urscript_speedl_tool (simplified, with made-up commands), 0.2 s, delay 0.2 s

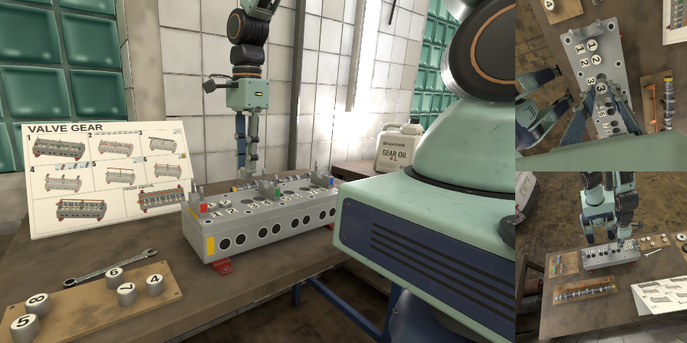R -24 141 591, 0 100 -1, -53 0 85, 29. Base. Camera 1159, 1 27 96, 100 -2 0

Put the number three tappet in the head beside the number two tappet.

speedl(in_tool([-0.001, 0.003, 0.067, 0.00, 0.00, 0.00]), a=5)
rq_move(216)
set_base([0.000, 0.000, 0.00])
